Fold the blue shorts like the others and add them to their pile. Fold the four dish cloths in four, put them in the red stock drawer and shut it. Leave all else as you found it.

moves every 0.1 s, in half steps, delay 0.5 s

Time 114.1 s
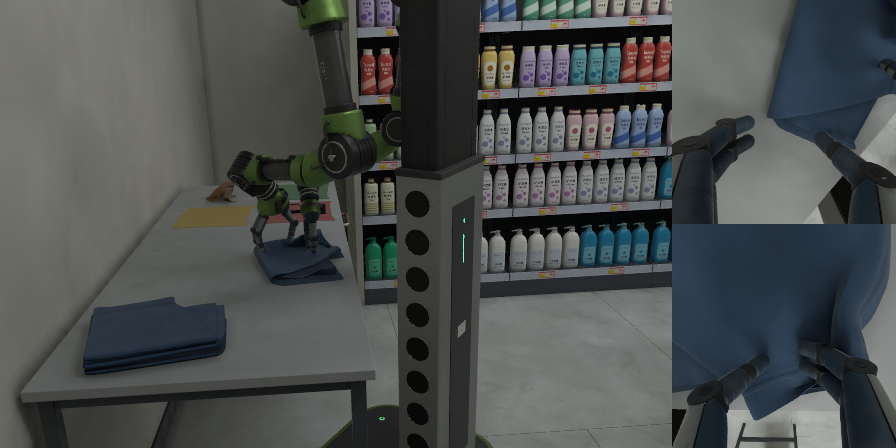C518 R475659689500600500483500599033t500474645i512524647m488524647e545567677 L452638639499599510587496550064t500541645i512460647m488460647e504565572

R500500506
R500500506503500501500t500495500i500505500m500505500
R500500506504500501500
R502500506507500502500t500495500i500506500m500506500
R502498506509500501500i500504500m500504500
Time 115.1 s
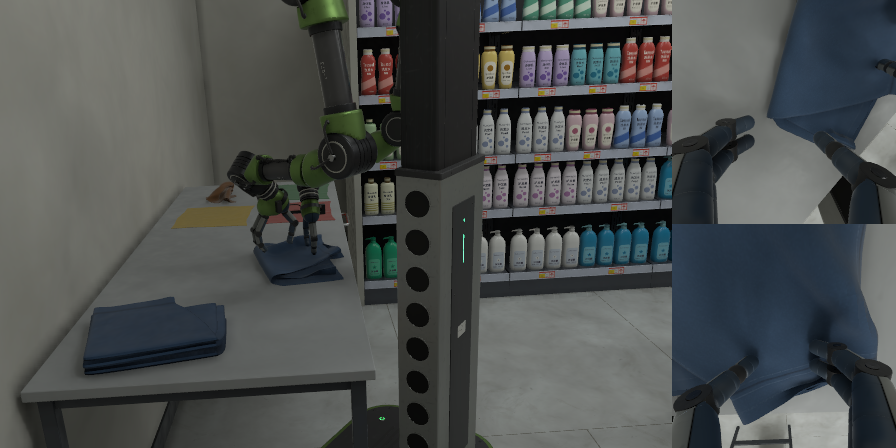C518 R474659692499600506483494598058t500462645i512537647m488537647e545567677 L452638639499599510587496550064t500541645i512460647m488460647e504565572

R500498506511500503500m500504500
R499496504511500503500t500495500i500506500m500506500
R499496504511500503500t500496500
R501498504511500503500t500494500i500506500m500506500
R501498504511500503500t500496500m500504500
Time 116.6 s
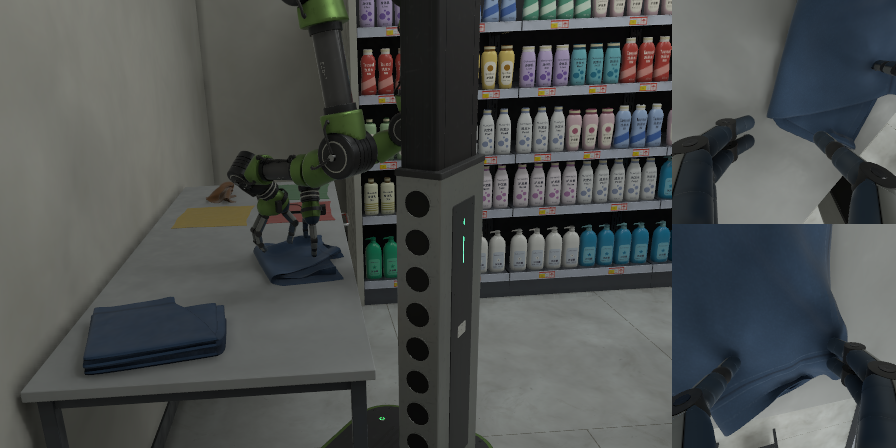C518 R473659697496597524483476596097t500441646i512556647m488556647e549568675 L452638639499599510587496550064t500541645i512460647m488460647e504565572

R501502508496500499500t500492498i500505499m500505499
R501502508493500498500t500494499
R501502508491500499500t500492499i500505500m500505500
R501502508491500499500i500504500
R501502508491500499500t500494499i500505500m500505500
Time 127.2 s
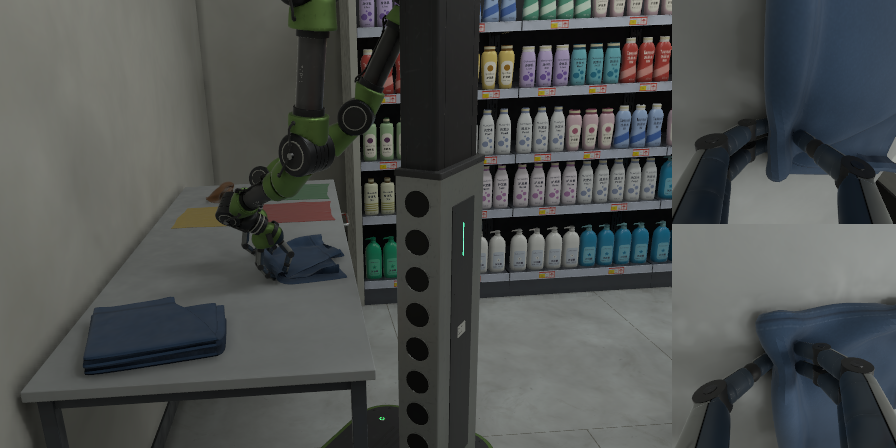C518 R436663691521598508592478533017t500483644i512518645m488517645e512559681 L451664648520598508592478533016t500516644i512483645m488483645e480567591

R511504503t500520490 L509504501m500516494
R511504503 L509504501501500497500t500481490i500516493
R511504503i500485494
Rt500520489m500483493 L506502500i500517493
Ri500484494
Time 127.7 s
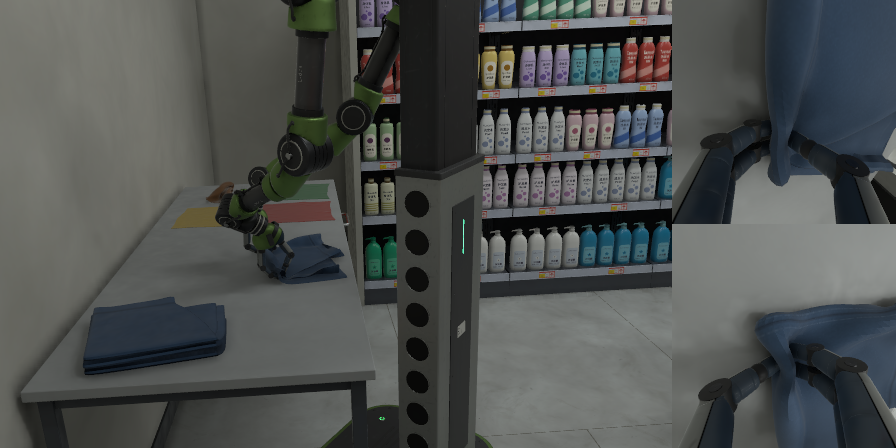C518 R436663692523597509591475532005t500490642i512512643m488512644e511558681 L453664648523597508591476533004t500510641i512488644m488489644e479567592

hold
Lm500516493
L504504499
R506506500
hold
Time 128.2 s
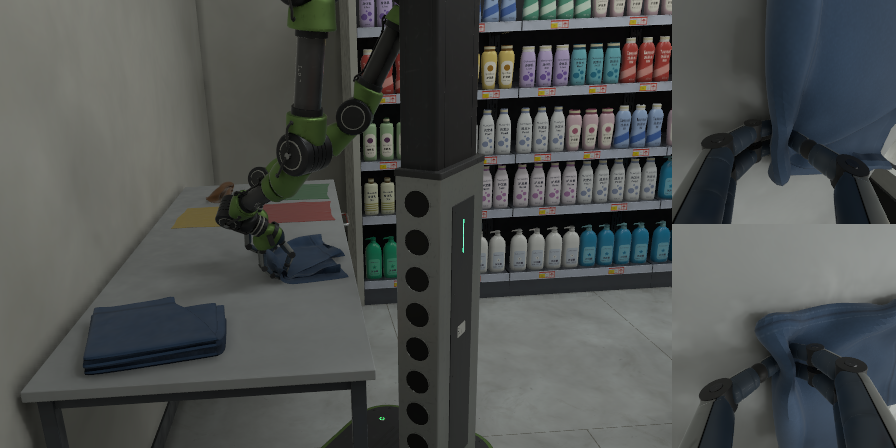C518 R437663692525597509591474532005t500490642i512512644m488512644e512558681 L453664648524597509591474532004t500510641i512488644m488489644e479567592

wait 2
R509500501 L506498500499500503500
R511492503499500503500 L508490499
R516480503497500505500 L513480500497500505500
R518470503498500507500t500521489 L515468501498502507500
R518458504497500509500 L518456504497502509500t500480490
R519448506497500509500 L519446506497500509500
R522436508496500512500i500484493 L522438508496500512500
R524428509496500512500m500483493 L524430509494500515500m500517493
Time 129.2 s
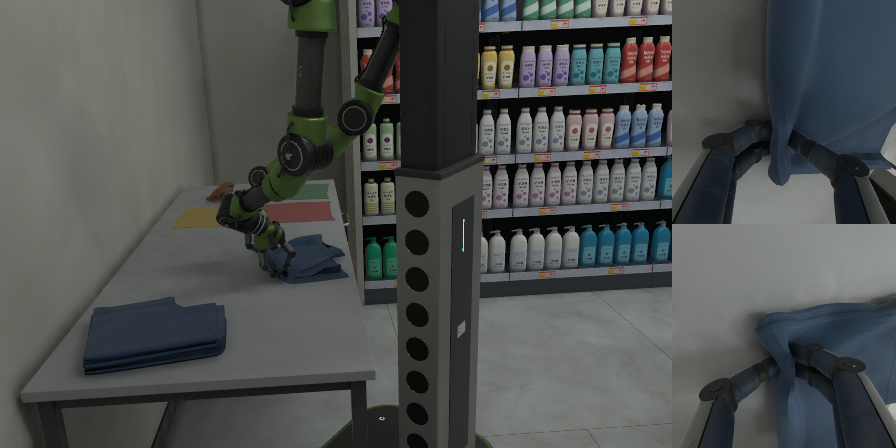C518 R438662692524597509591475532004t500490642i512511644m488512644e515560681 L454663648523597508591475533004t500510641i512489644m488489644e481567591

R527424512494500513500 L525424513495500516500i500517493
R530422515494500513500 L528422516495500516500t500480489
R532422519496500512500 L529422518495500516500
R530422521496500514500 L530422520494500515500t500479489
R529424524496500514500 L528424522495500516500
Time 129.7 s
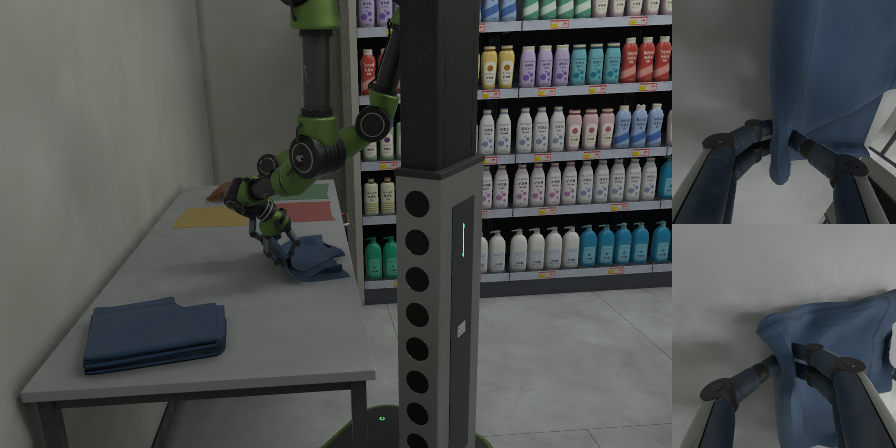C518 R441652693517598506593482533004t500491642i512511644m488511644e528565679 L457652650516599505593483533004t500510642i512489644m488489644e489568584

R528424527496500512500 L529426524495500516500
R524426528496500512500 L526428527495500516500
R522428528496500512500 L525428530494500515500i500518492m500518492
R516432530 L522430533496498512500
R516432535499498504500 L521432537497496509500
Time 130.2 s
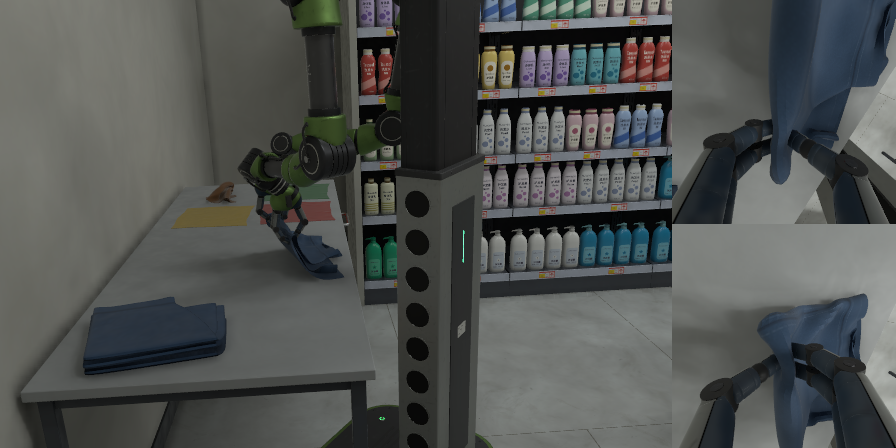C518 R447636697507600502594493534003t500490642i512511644m488511644e542567677 L463636654504600501594496533003t500510642i512489645m488489645e493567577

R511432540500496500500 L516432543
R509432546500494500500 L515432546499496504500
R506432551i500483493 L513434552499496504500
R506434555500496500500 L510436556499494504500
R505438559500496500500 L510438560499496504500
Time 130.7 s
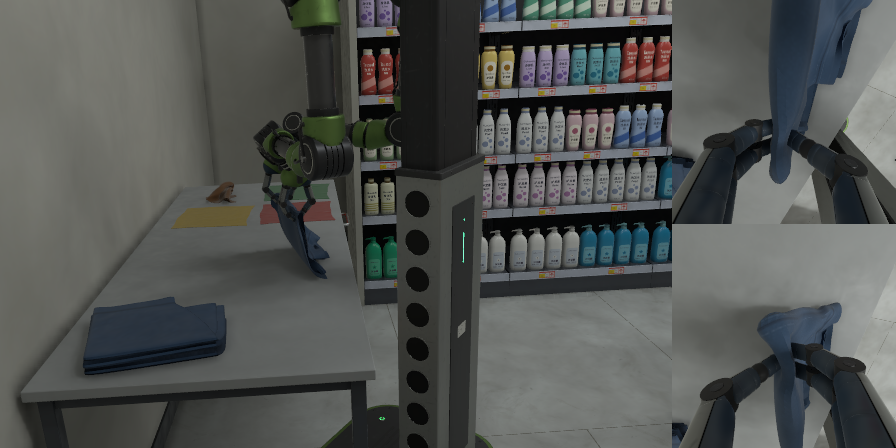C518 R451621704500600500594500534003t500490642i512511644m488511644e547568676 L467622660494600497594507534003t500509642i512489645m488489645e491567577

R504442562500494500500 L510442562499496504500
R504448562 L511448564498496507500
R502452563502496499500 L511454566
R504460564503496501500 L511460566499494503500
R504466564502494506500 L511464566502494499500
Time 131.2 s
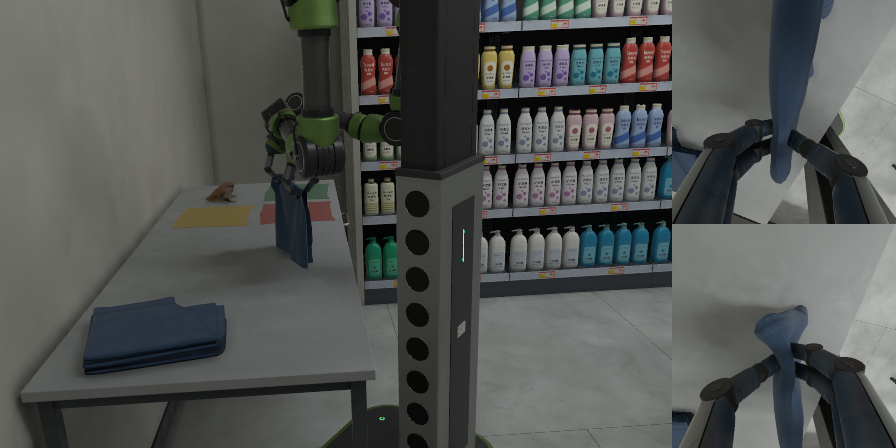C518 R452608714500600500593500537003t500490642i512511644m488511644e543567679 L469609671491599496592510537003t500509642i512489645m488489645e487568587

R506470563503494509500 L511468566503494497500
R506474563504494511500 L512472568503494497500
R507474565504494513500 L512472568503494495500
R505476566504494513500 L511474570503494495500
R506478568505494515500 L511474572504494492500
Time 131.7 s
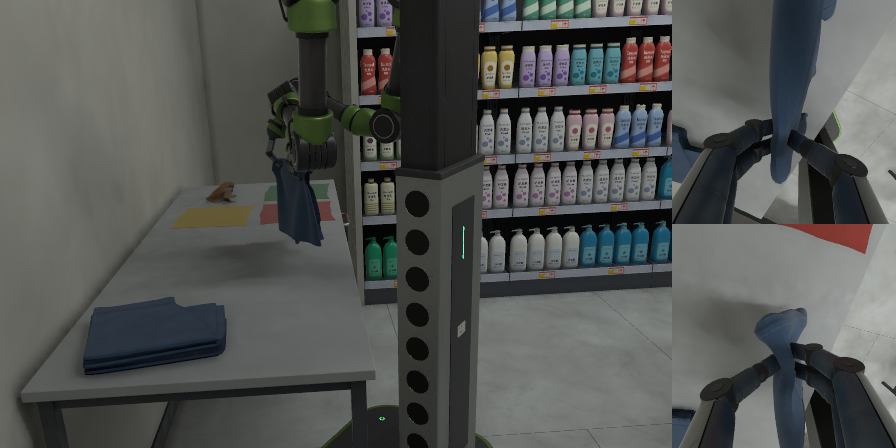C518 R452599728499600500592501540003t500490642i512511644m488511644e537566685 L471600685488599495591513540003t500509642i512489645m488489645e483566600

R504478570505494515500 L512476574504494492500
R504480570505494515500t500521488 L513478576504494494500
R505482572504494513500 L511480577504494494500
R504482575504494513500 L511482578504494494500
R504486575504494513500 L511484578504494494500
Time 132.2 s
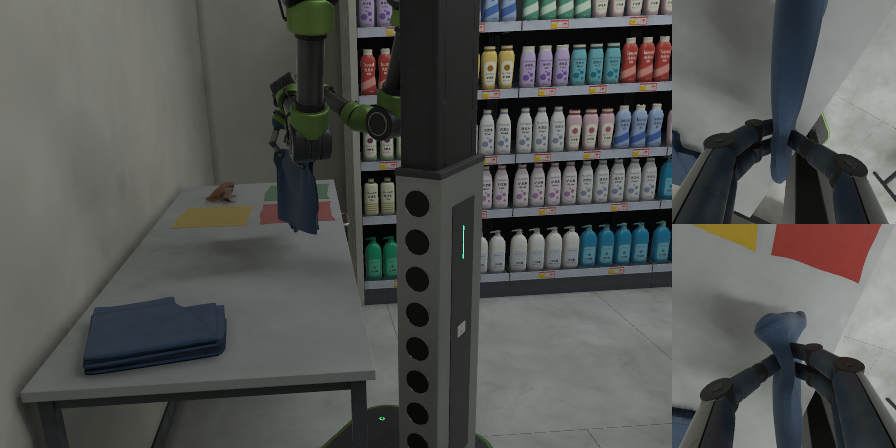C518 R453594742490599502589508544003t500490642i512511644m488511644e535565691 L473595699492600496590509544003t500509642i512489645m488489645e481563614

R504488570504496513500 L510486575504494494500
R504490562504496513500 L510490566503496495500
R503492554506496511500 L508492556503496495500
R502494544505496509500 L507494546
R501494534504498507500 L506494536503496497500
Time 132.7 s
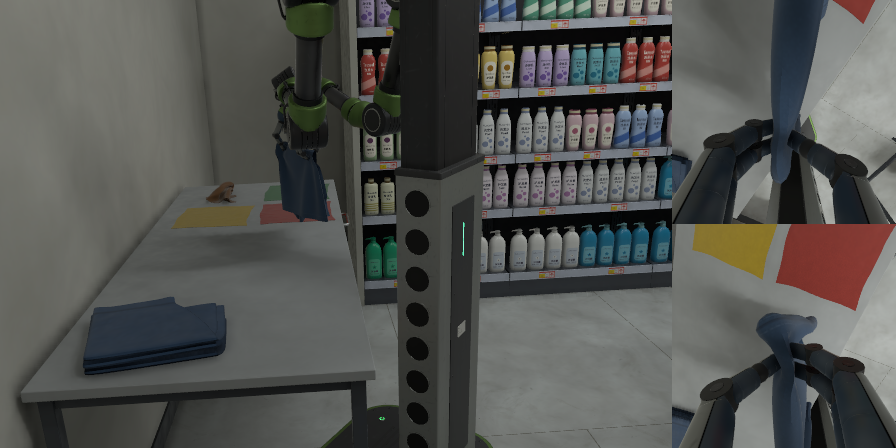C518 R454591757480598504586516548003t500490642i512511644m488511644e533563698 L475591716496600498588504547003t500509642i512489645m488489645e479557627

R502496525 L504496526
R501496515501500504500 L503496514
hold
hold
hold
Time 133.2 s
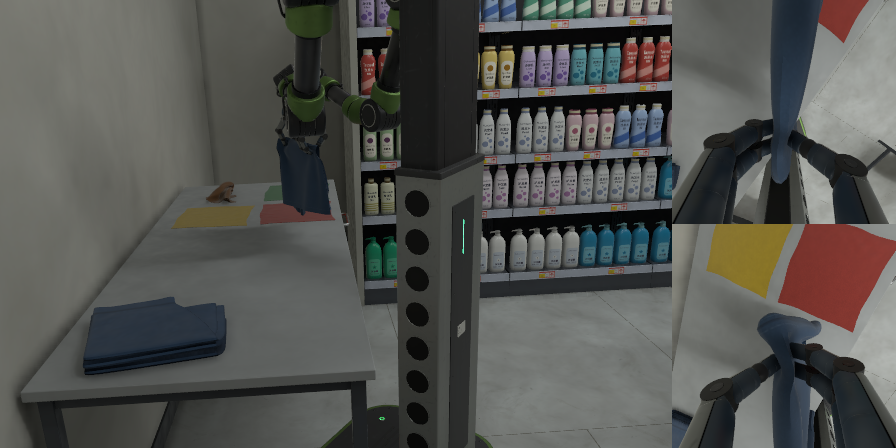C518 R454590769473596506583520551003t500490642i512511645m488511644e531560704 L477590729499600499587501550003t500509642i512489645m488489645e478552637

hold
hold
hold
R500496494 L500498494
hold
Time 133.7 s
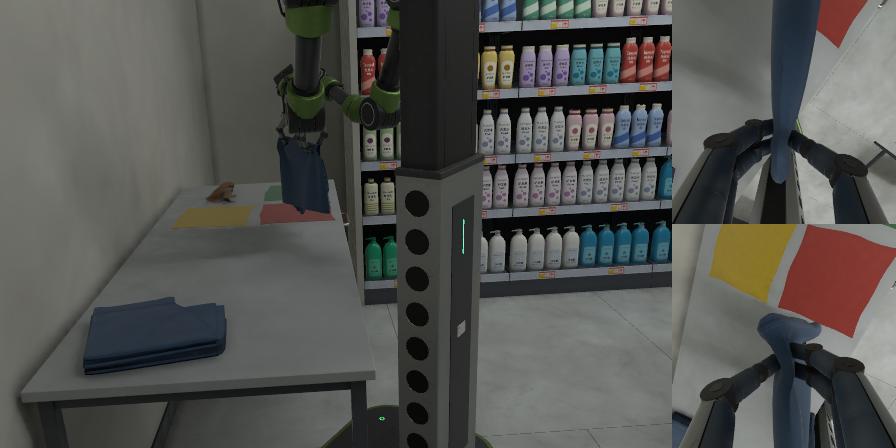C518 R454590771471596506583522551003t500490642i512511645m488511644e531560706 L477590731500600500586500551003t500510642i512489645m488489645e478550638

hold
R501496496
hold
hold
hold
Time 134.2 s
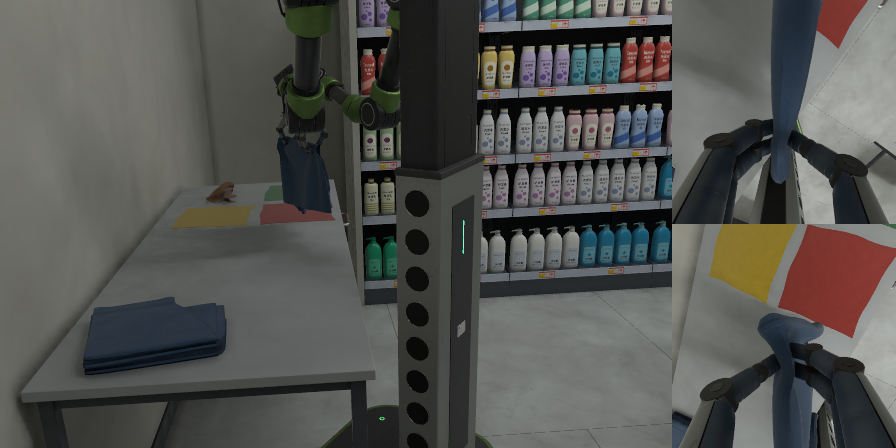C518 R454590771471596506583522551003t500490642i512511645m488511644e531560706 L477590731500600500586500551003t500509642i512489645m488489645e478551638

hold
L501496496
hold
hold
hold
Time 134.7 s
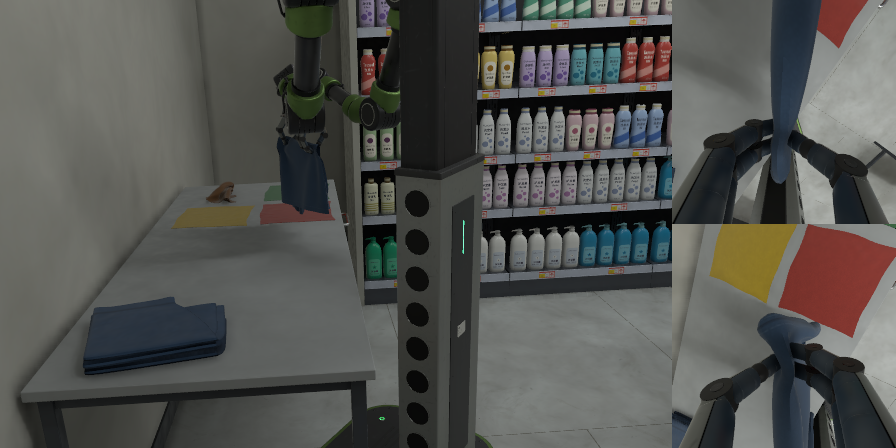C518 R454590771471596506583522551003t500490642i512511645m488511644e531560706 L477590730500600500586500551003t500509642i512489645m488489645e478551638

hold
hold
hold
hold
hold
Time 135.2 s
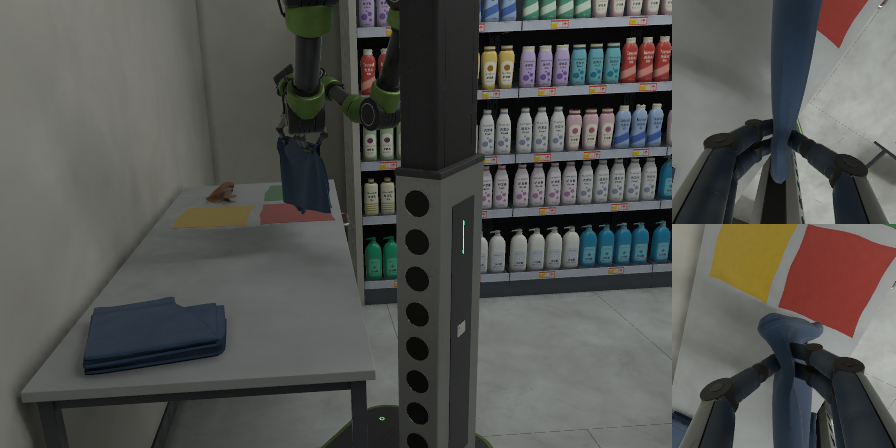C518 R454590771471596506583522551003t500490642i512511645m488511644e531560706 L477590730500600500586500551003t500509642i512489645m488489645e478551638

hold
hold
hold
B500500501
B500500505
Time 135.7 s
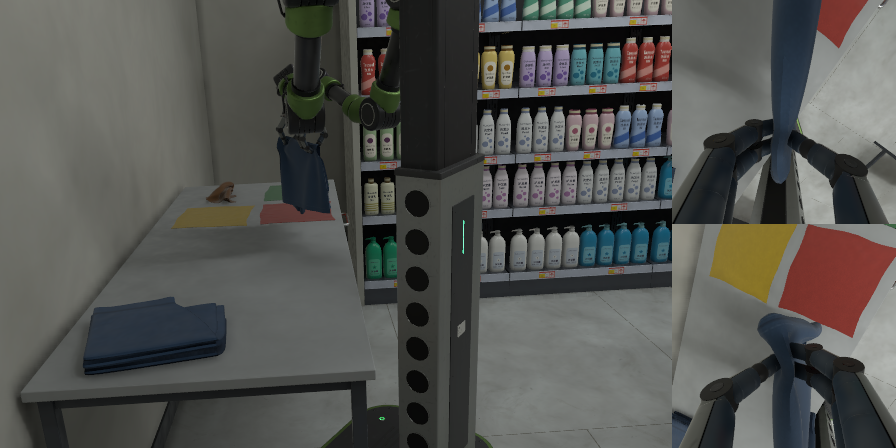C518 R454590771471596506583522551003t500490642i512511645m488511644e531560706 L477590730500600500586500551003t500509642i512489645m488489645e478551638

B500499512
B500498520
B500498527
B500498535
B500497542
B500496548
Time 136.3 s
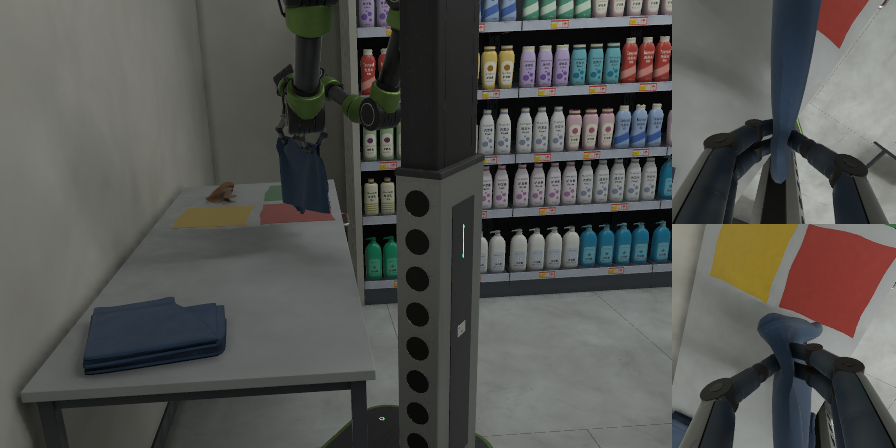C518 R452590770471596506583522552003t500490642i512511645m488511644e530560706 L476590730500600500586500551003t500509642i512489645m488489645e477551637

B500496554
B500496560
B500495565
B500495570
B501495574
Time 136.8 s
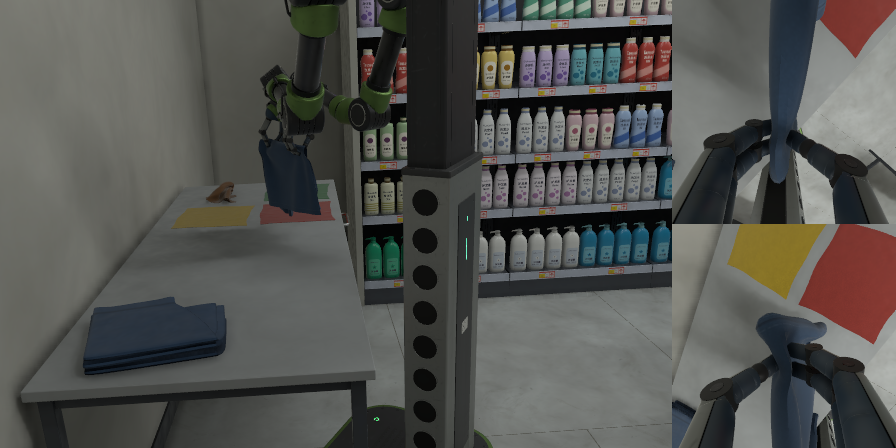C518 R434590759471596502575522562003t500490642i512511645m488511644e518560705 L463590722500600500579500562003t500509642i512489645m488489645e476551630

B501494577
B500494580
B500494582
B501494583
B501494583
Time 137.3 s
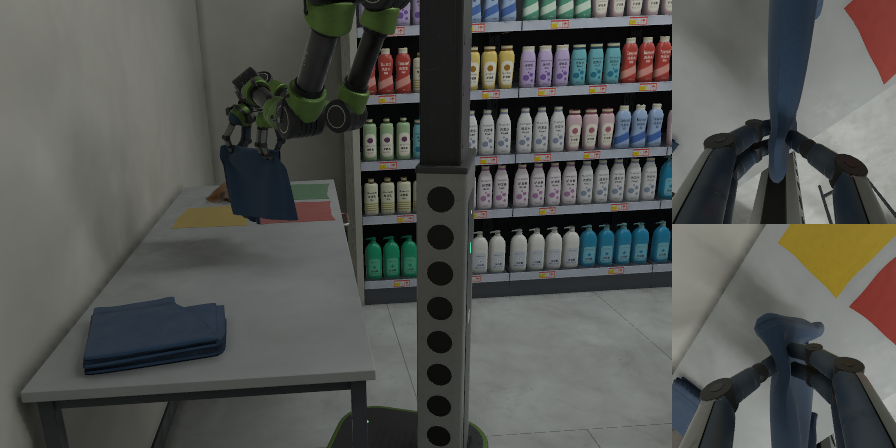C518 R405590733471596495558522578003t500490642i512511645m488511644e498560700 L441590704500600500561500579003t500509642i512489645m488489645e476551617

B500494583
B500494582
B500494581
B501495579
B501495576
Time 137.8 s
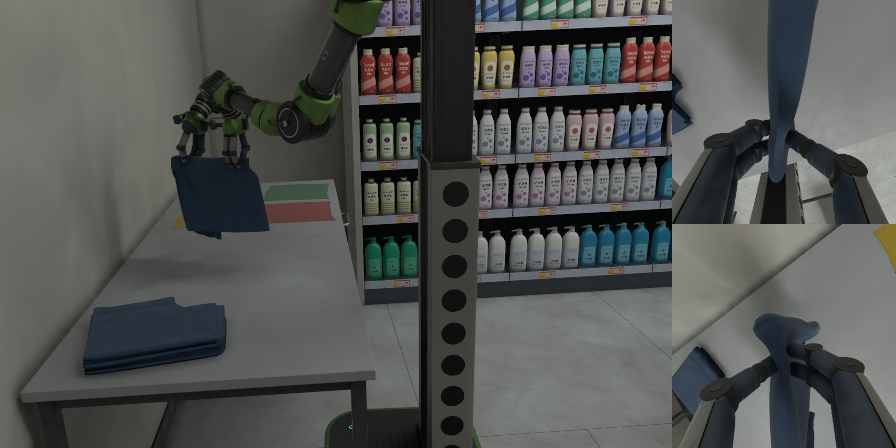C518 R377590690474596487532522592003t500490642i512511645m488511644e476560688 L421590674500600500534500594003t500509642i512489645m488489645e481551601

B500495572
B500495567
B500495562
B500495557
B500496552
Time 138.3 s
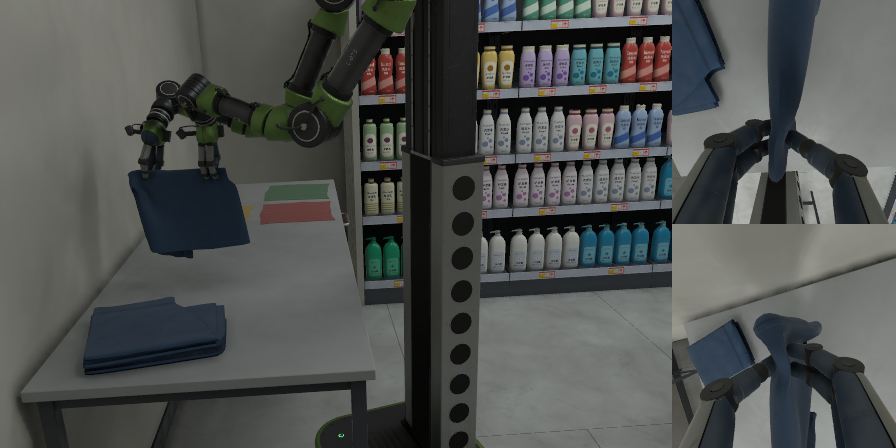C518 R364590641479596479502522598003t500490642i512511645m488511644e460560669 L411590639500600500504500600003t500509642i512489645m488489645e490551588

B500497545
B500498538
B500498531
B500498524
B500498516
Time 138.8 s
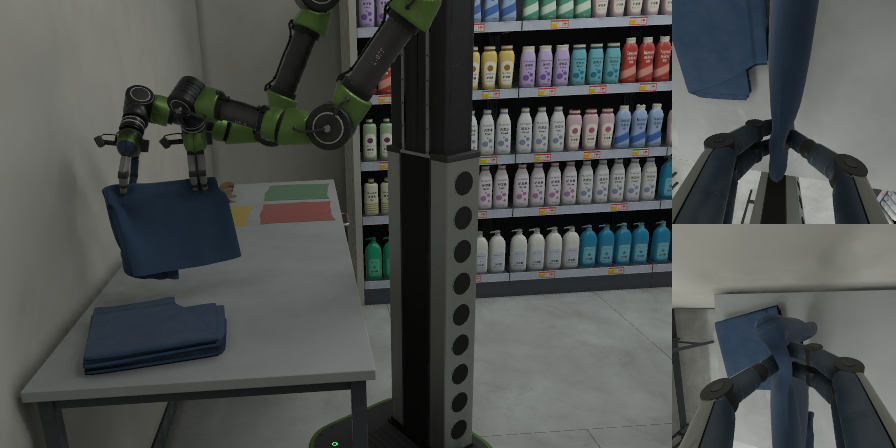C518 R365590602485596475479522595003t500490642i512511645m488511644e451560653 L411590611500600500480500598003t500509642i512489645m488489645e499551581

B500499509
hold
hold
hold
hold
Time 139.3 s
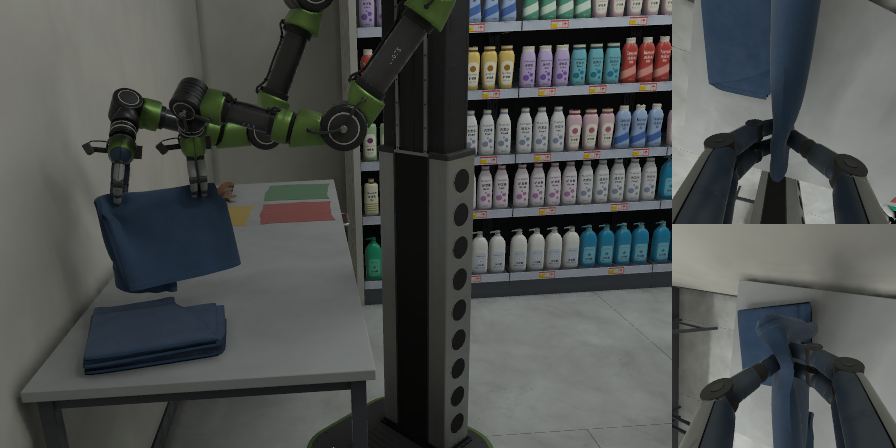C518 R369590582488596473467521592003t500490642i512511645m488511644e449560644 L413590596500600500468500595003t500509642i512489645m488489645e504551578

hold
hold
hold
hold
Re495508497 Le496506499
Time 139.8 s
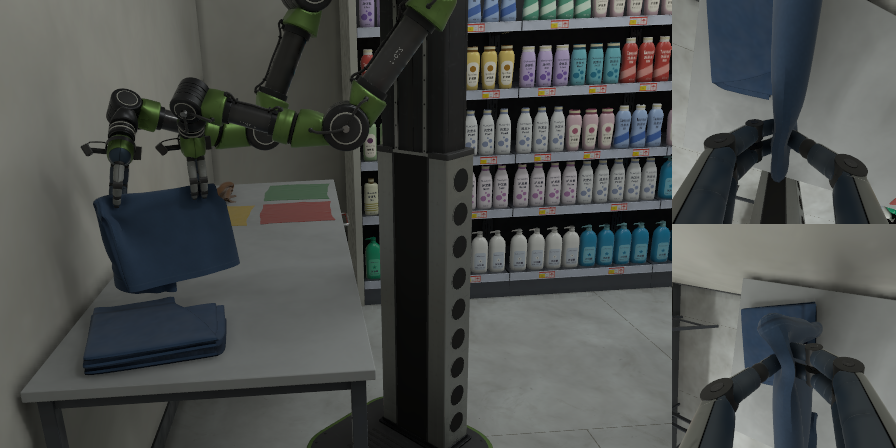C518 R369590581488596473466522592003t500490642i512511645m488511644e448560644 L413590595500600500468500595003t500509642i512489645m488489645e504551578

Re492514496 L504496501e494512500
Re491520497 Le491518499
Re490522495 Le491520499
R503494501e488526496 Le489524499
Re488530496 Le487526500
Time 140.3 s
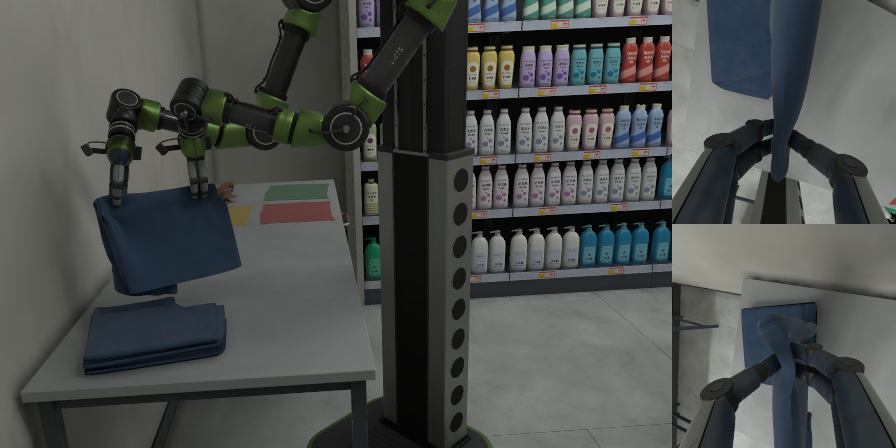C518 R369590581488596473466522592003t500490642i512511645m488511644e448560644 L413590595500600500468500595003t500509642i512489645m488489645e504551578

Re485534494 Le487530500
R504496499e483536493 Le485534499
Re482540491 Le483536499
R504496499e480542492 L504496499e483538499
Re478542492 Le481538500
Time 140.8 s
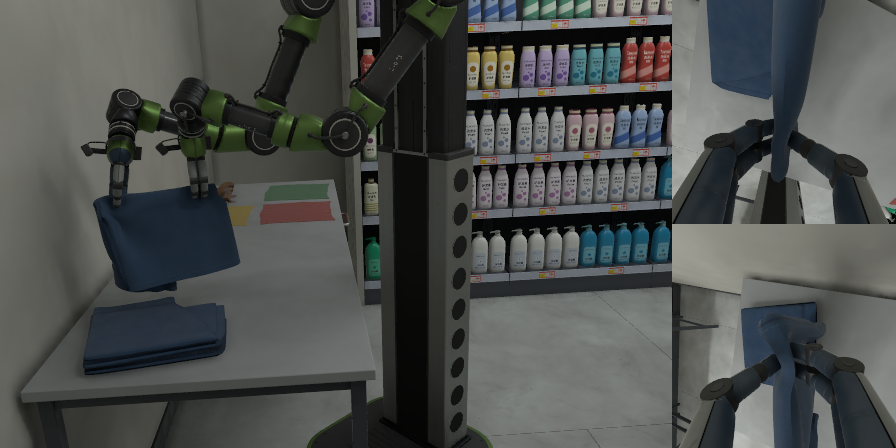C518 R369590581488596473466522592003t500490642i512511645m488511644e447565643 L413590595500600500468500595003t500509642i512489645m488489645e503556578

Re478542491 Le479538501
Re476542491 L503496501e479538501
Re476542491 Le479538501
Re475540489 Le478538499
Re475540489 Le478536499
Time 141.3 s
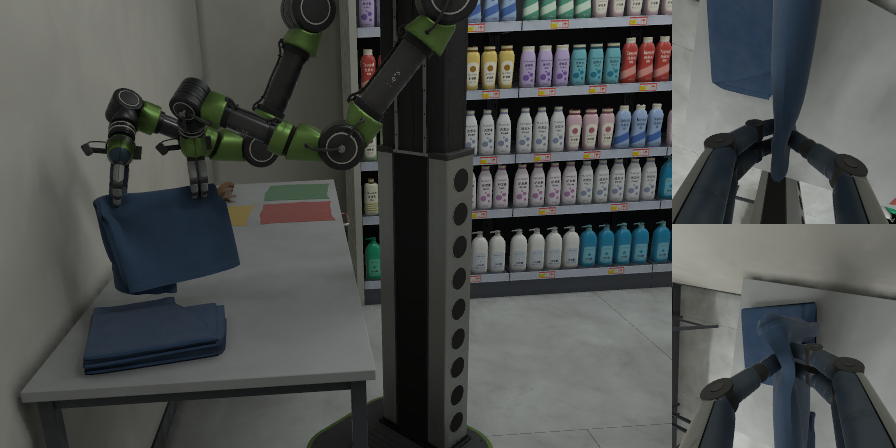C518 R369590581488596473466522592003t500490642i512511645m488511644e444574642 L413590595500600500467500595003t500509642i512489645m488489645e501564578

Re475538489 Le478536499
Re473538490 Le477534499
Re473538490 Le477534499
Re473538488 Le477534499
Re471536489 Le477532499
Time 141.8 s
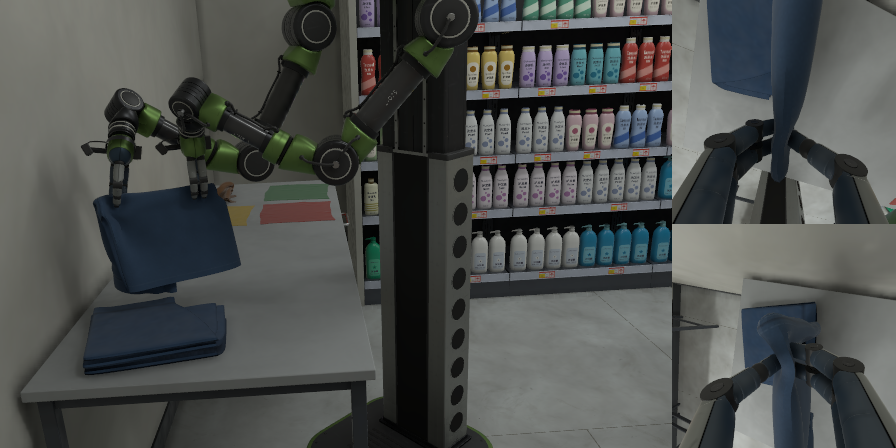C518 R369589581488596473466522592003t500490642i512511645m488511644e440583640 L413589595500600500467500595003t500509642i512489645m488489645e497572578

Re471534489 Le477532499
Re471534489 Le477530499
Re473532490 L504498499e477528499
Re476526491 Le480524498
R503498501e480520492 Le483518499
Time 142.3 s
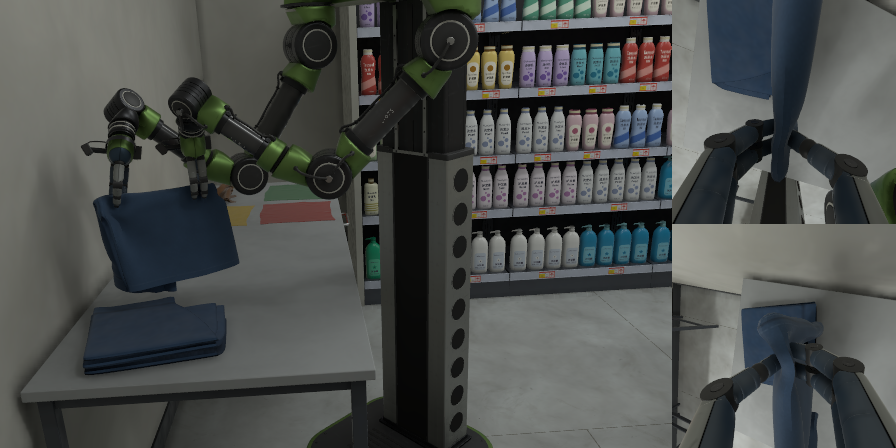C518 R369590581488596473466522592003t500490642i512511645m488511644e435591638 L413589595500600500468500595003t500509642i512489645m488489645e492579578

Re485516494 Le487514500
Re487512494 Le489512499
R504498499 L504498501
R504500499 L504500501
Re495504497 Le496502499
